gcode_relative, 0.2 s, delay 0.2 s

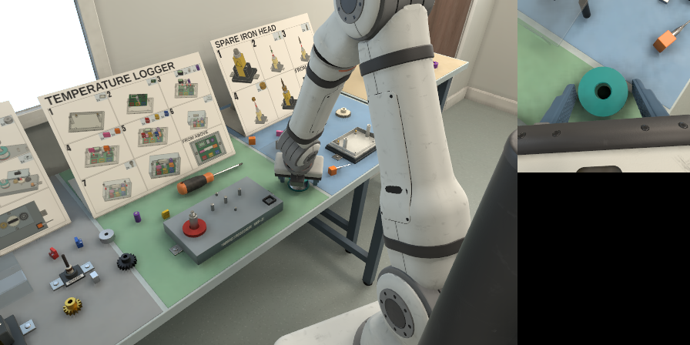R 548 -44 19, 48 -28 -83, -50 -86 0, 74. Camera -158 328 644, 75 -28 -60, -36 -93 -1

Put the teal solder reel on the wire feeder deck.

G91 G1 X0.1 Y-0.1 Z-0.4 A0.0 B0.2 C0.0 S73.8
